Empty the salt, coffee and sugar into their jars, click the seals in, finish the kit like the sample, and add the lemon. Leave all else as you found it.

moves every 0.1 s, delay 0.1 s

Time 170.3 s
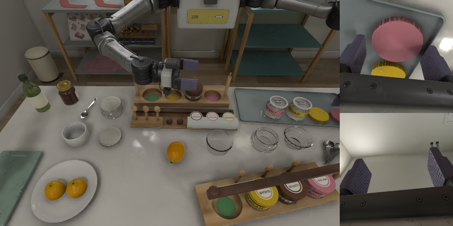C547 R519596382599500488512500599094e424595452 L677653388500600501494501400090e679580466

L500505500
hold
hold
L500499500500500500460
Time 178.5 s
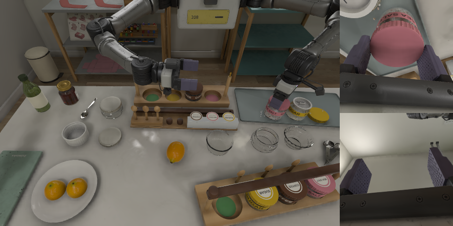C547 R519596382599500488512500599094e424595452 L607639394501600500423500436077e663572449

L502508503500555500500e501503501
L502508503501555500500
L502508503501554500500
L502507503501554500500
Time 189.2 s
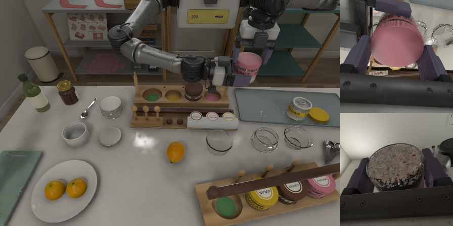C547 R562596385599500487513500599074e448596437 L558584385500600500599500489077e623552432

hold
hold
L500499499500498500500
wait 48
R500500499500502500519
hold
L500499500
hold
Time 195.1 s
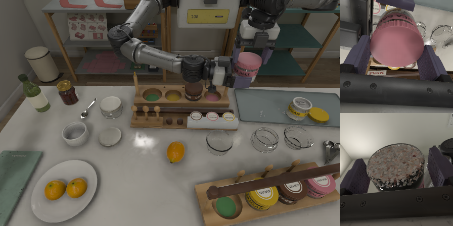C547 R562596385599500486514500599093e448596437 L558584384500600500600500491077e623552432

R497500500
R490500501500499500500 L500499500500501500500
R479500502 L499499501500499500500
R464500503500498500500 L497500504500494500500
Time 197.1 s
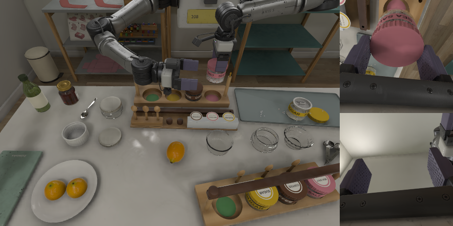C547 R520596382599500489511500599093e424594452 L544613417500600499501501600077e624551433

L503543500e498525494
L503536500e499520496
L502529500e498515497
L501522500
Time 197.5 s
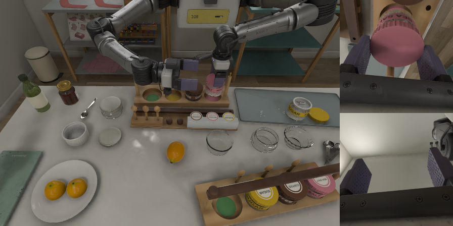C547 R520596382599500489511500599093e424595452 L546631418500600499501501600077e623561430

L501517500
L500513499
L500509500
L500506500
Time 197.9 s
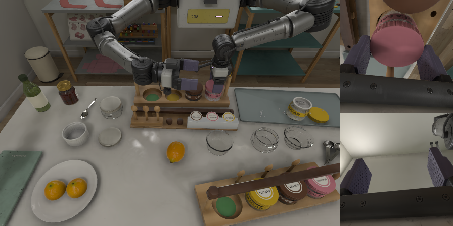C547 R520596382599500489511500599093e424594452 L546638418500600500501500600077e623566429

L500503499
L500501499
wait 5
L500500500500500500512
hold
hold
hold
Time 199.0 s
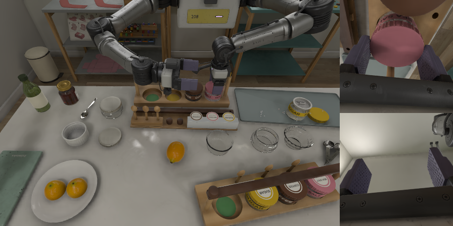C547 R520596382599500489511500599093e424594452 L546640417500600499501501600077e623567429

hold
hold
hold
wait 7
L501494500
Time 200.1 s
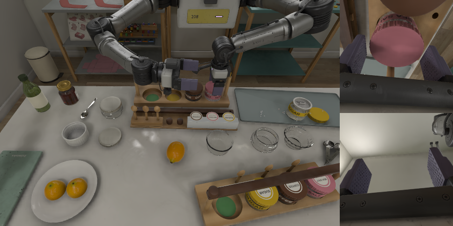C547 R520596382599500489511500599093e424594452 L546640417500600499501501600089e622567429

L502487500500499500500
L507477498500494500500
L514470496500487500500
L525466493500478500500e524476511
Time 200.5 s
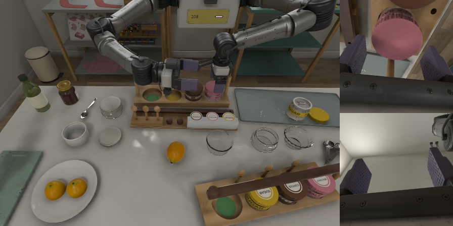C547 R520596382599500489511500599093e424594452 L547634417500600499497501600089e625564430

L535465491500470500500e531475515
L541468489501464500500e537480518
L545475489501461500500e536485519
L548486487500458500500e537491520
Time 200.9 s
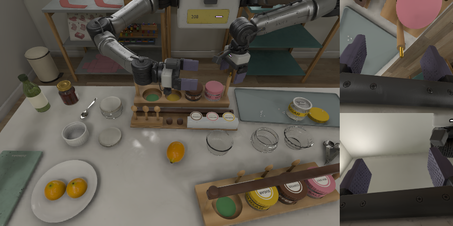C547 R520596382599500489511500599093e424595452 L561620414500600499456500590089e637555436

L550496487500456500500e536498520
L551506487501455500500e534503520
L552513486500454499500e531506519
L553516486500453499500e529507519
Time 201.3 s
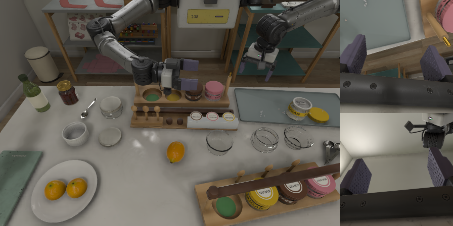C547 R520596382599500489511500599093e424595452 L582617408500600500411500545089e653553445

L552516486500454500500
L552516486500455500500
L552516487500454500500
L552515487500454500500e519507517
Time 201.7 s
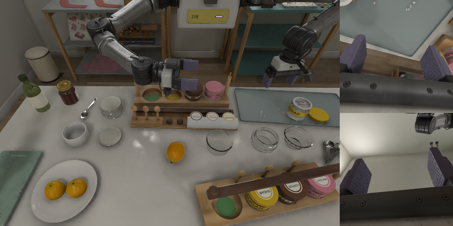C547 R520596382599500489511500599093e424594452 L605624402500600500403500477089e666557454

L552516486500454500500
L552516486500454500500
L551517487500455499500
L546517488500459499500
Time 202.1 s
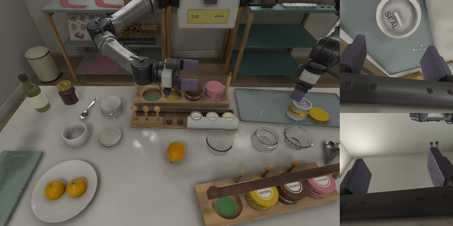C547 R520596382599500489511500599093e424594452 L628631396499600500441500419089e673562461

L540518489500465500500e505506505
L528516492499475500500e503505503
L517512495499485499500e501505500
L507507498500493500500
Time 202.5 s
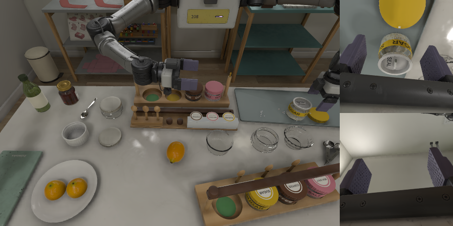C547 R520596382599500489511500599093e424594452 L645638392499600500489500401089e676565463

hold
L500500500
hold
hold
hold
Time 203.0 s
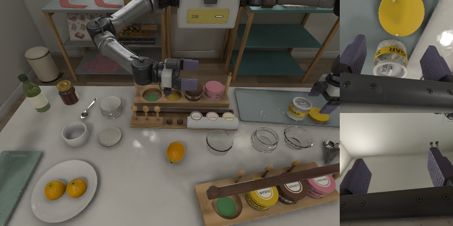C547 R520596382599500489511500599093e424594452 L647640392499600500495500400089e676566463

hold
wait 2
L504505499
L508511498500501499500
L512519498
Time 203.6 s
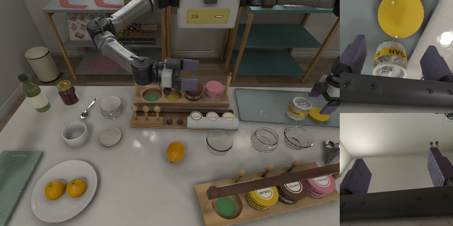C547 R520596382599500489511500599093e424594452 L648642391500600500495500400089e676567463

L513524498e501517499
L511525498e501518500
L508523499
L504516499
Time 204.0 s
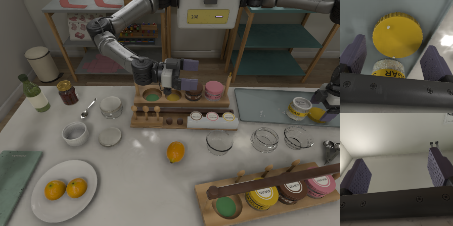C547 R520596382599500489511500599093e424595452 L653652390500600500494500400089e676573462

L502509499
L500504499
hold
hold
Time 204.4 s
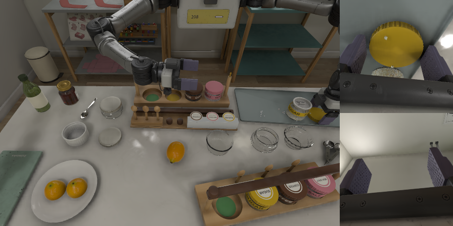C547 R520596382599500489511500599093e424595452 L654655390500600500494500400089e676575461

L500500501500500500460
L500500501500500500460
L500500500500500500460
hold
hold
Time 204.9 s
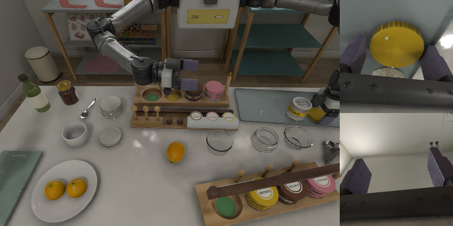C547 R520596382599500489511500599093e424595452 L654655390500600500494500400089e676575462

L500500500500500500460
L500500500500500500490
L500500500500500500490
L500500500500500500490
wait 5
L500492500
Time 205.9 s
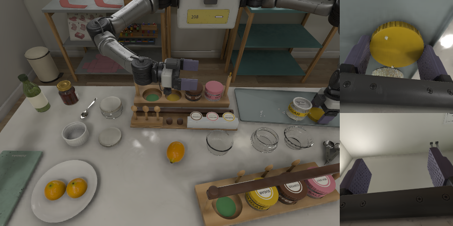C547 R520596382599500489511500599093e424595452 L654655390500600500494500400077e676575462

L500482500
L500467500
L500456500
L497452503e505480509
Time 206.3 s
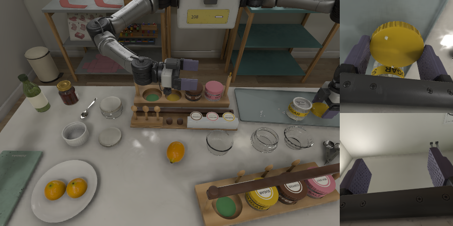C547 R520596382599500489511500599093e424595452 L654645390500600500494500400077e677572463

L492455507e504480508
L482467515
L473480524
L465491532
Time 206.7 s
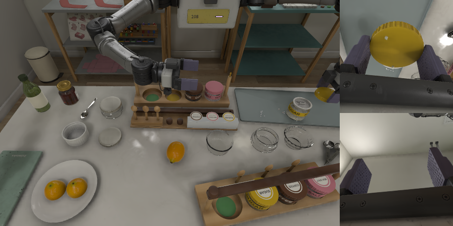C547 R520596382599500489511500599093e424594452 L648628395500600499494499400077e679565468

L461498536
L461502534e501496503
L466505529
L476506521
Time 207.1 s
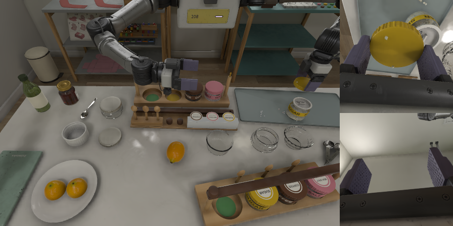C547 R520596382599500489511500599093e424594452 L632627409501600499494499400077e682563472

L486506513
L494504506
hold
hold
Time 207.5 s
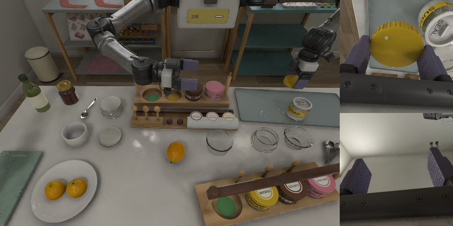C547 R520596382599500489511500599093e424594452 L627629414500600500494500400077e682563472

hold
L509506482495500500500
L517512465489501501500
L513512464485501501500
L504510471484500501500
